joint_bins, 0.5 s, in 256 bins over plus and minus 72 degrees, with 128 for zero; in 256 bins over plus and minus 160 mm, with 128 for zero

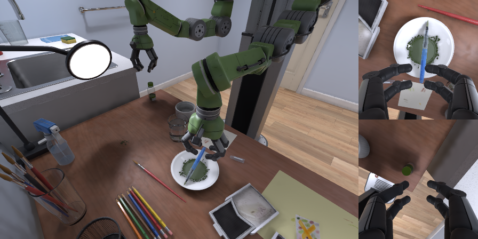R joints 10 4 75 40 104 165 153, 546 -279 155, 1 0 -100, 52 -86 1, 37, tips 19 -26 146, 18 26 146, -18 26 147, -18 -26 146. L joints 1 47 22 26 140 118 -110, 681 208 57, -1 0 -100, 35 -94 0, 22, tips 18 19 130, 18 -19 130, -18 -19 130, -18 20 131. Torso joints 632. Camera 971 411 459, -54 -58 -62, -73 69 -1

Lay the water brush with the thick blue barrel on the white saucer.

128 128 127 128 128 128 128 73 128 128 128 128 128 128 128 128 128 128 128 128 139 101 167 133 110 156 100 81 128 134 128 128 123 128 128 123 128 128 133 128 128
